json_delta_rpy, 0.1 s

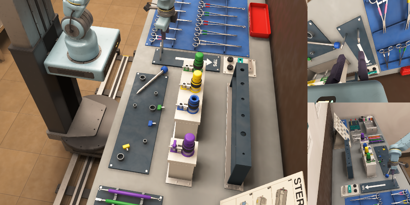R 462 -5 134, 4 2 -100, 16 99 3, 34. Base. Camera 607 -1026 917, -12 62 -77, 98 19 0

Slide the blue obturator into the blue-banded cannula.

{"arm": {"position": {"x": 1.4, "y": -12.4, "z": -0.9}, "rotation": {"roll": 0.8, "pitch": 0.4, "yaw": -9.6}, "grip": 0.46}}
